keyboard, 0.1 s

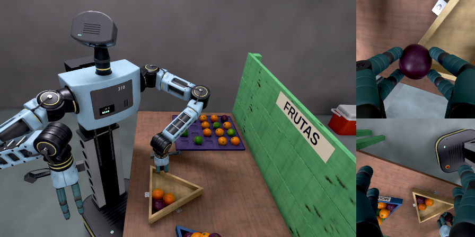R -277 605 411, 0 100 0, -44 0 90, 112, tips 19 -66 131, 19 66 131, -19 66 131, -19 -66 131. L -16 817 743, 2 94 35, 15 34 -93, 34, tips 19 25 131, 19 -25 131, -19 -25 131, -19 25 131. Base. Camera 928, 5 58 81, 100 -8 0

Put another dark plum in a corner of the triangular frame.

L> a1 f14 s1 x15
